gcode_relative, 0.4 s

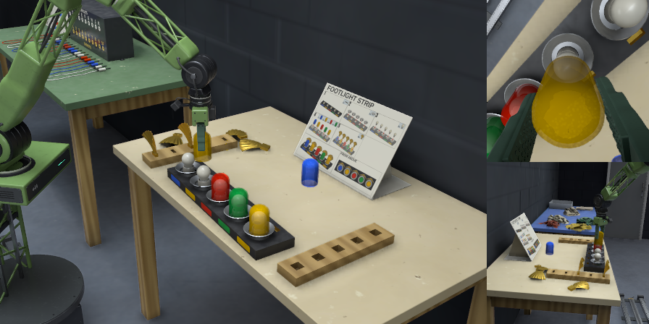R 790 -70 178, 0 0 -100, -20 98 0, 55. Base. Camera 1223 -1721 959, -16 88 -44, 98 18 0

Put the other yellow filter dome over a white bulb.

G91 G1 X0.1 Y0.2 Z-6.0 A0.0 B0.0 C0.0 S53.4
